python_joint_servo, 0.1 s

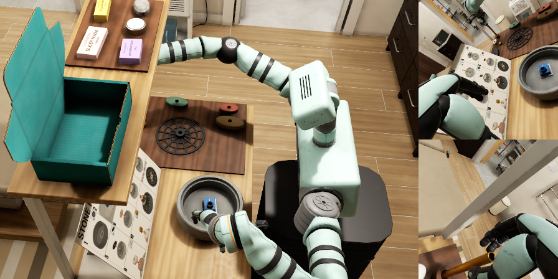R joints 110 50 -94 51 107 -103 116, 702 -332 152, 0 0 -100, 50 -87 0, 30, tips 13 18 105, 20 61 106, 5 61 105. L joints 112 114 -64 107 165 -102 11, 381 352 311, 0 0 -100, -65 76 0, 81, tips 13 10 103, 18 -89 104, 3 -90 105. Torso joints 189. Base. Camera 389 893 1345, 1 -63 -78, -100 -7 4
right.servo_j([1.928, 0.874, -1.634, 0.885, 1.859, -1.800, 2.021])
right.gripper.move(0.030)
right.move_thumb(0.013, 0.018, 0.105)
right.move_index(0.020, 0.061, 0.106)
right.move_middle(0.005, 0.061, 0.105)
left.servo_j([1.950, 1.996, -1.122, 1.873, 2.873, -1.772, 0.194])
left.gripper.move(0.081)
left.move_thumb(0.013, 0.010, 0.103)
left.move_index(0.018, -0.089, 0.104)
left.move_middle(0.003, -0.090, 0.105)
torso.move(0.189)
base.move(0.000, 0.000, 0.000)

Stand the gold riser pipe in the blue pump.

right.servo_j([1.890, 0.879, -1.638, 0.924, 1.825, -1.758, 2.047])
right.move_index(0.020, 0.060, 0.106)
left.servo_j([1.950, 1.997, -1.122, 1.873, 2.874, -1.772, 0.193])
